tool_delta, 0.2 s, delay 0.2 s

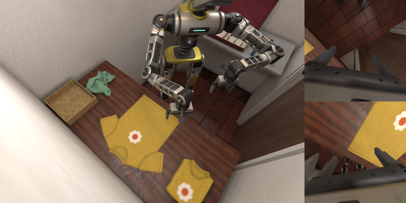R 170 808 384, 0 100 0, -100 0 -9, 110. L 455 808 568, 0 100 0, 100 0 9, 110. Base. Camera 1811, 3 86 51, 100 -3 0

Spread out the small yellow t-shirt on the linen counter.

R500500500 L500500500 B593500498
